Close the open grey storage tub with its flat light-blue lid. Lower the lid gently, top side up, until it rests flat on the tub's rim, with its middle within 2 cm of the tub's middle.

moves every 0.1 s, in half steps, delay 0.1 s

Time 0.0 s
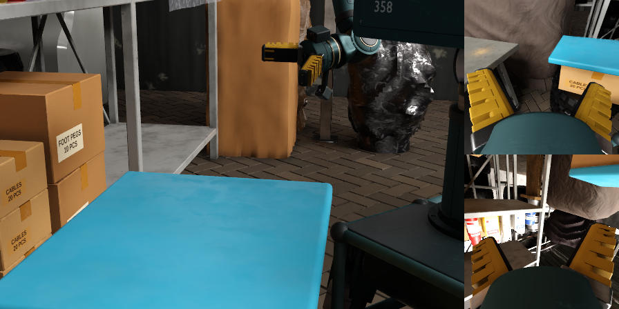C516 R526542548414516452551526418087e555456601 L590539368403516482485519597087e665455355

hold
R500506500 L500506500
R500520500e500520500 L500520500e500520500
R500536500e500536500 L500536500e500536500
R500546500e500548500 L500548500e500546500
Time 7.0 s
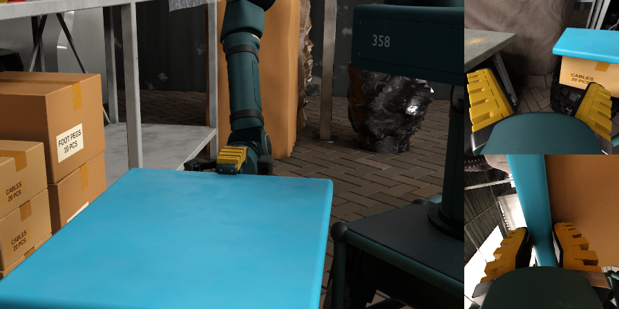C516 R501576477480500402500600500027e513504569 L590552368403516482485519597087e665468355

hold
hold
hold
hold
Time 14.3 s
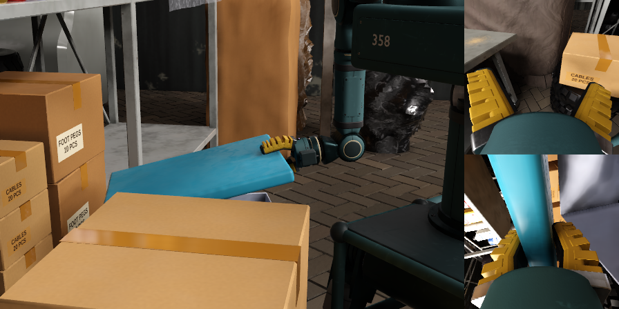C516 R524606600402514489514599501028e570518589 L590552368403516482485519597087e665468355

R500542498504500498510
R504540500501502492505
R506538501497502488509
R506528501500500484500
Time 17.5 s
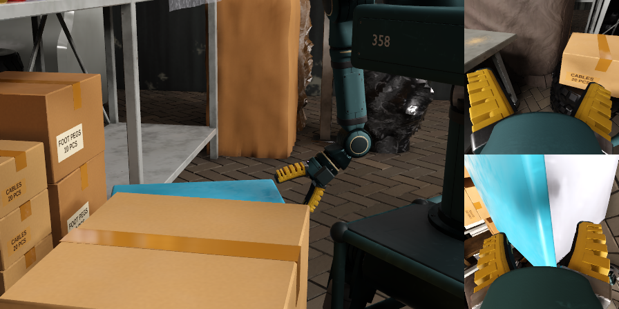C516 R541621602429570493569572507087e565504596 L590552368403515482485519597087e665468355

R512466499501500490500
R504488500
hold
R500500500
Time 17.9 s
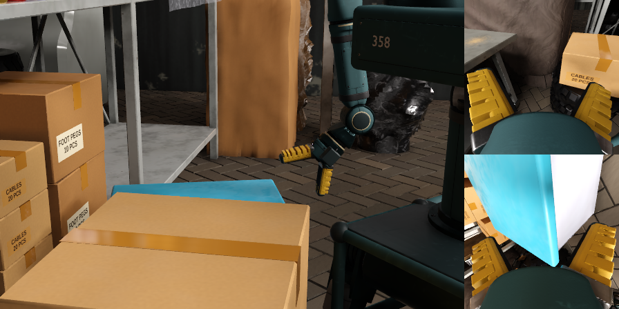C516 R543617602432573494573568508087e564498598 L590552368403516482485519597087e665468355

hold
hold
hold
hold
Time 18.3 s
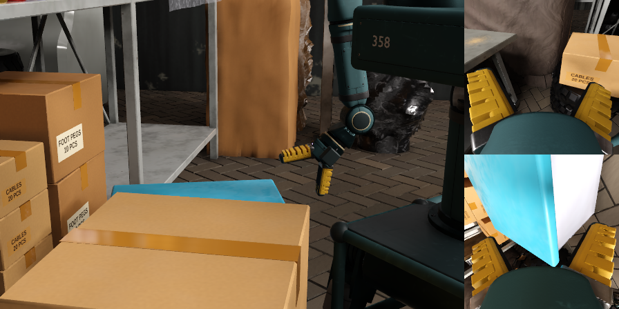C516 R543617602432573493572569508087e564498598 L590552368403516482485519597087e665468355

hold
hold
hold
hold
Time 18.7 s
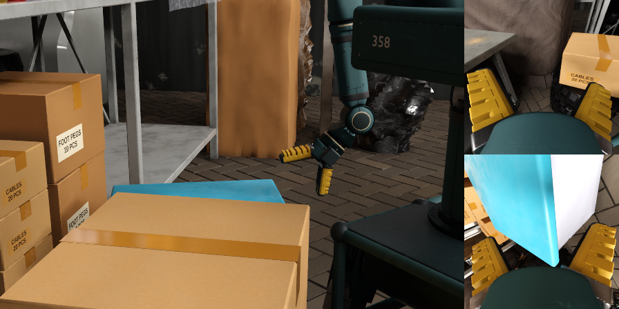C516 R543617602432573493572569508087e564498598 L590552368403516482485519597087e665468355

hold
hold
hold
hold
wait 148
done
